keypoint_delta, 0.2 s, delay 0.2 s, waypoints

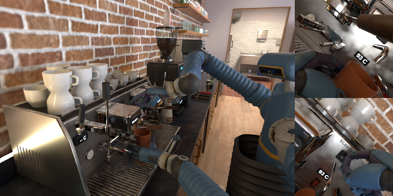R -5 316 767, -40 90 15, -82 -43 38, 0, tips 35 90 107, 29 118 142, 6 31 68, -9 28 61. L -11 447 754, -24 5 97, 97 0 24, 84, tips 15 11 144, 23 -87 142, 6 -89 142, -10 -89 137. Camera 496, 1 31 95, 100 -2 0

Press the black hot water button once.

R496502503500500498500500498t500500500i500501500m500499501r500500500 L501500500480500495519500504t500484502i499507499m500506499r500503500
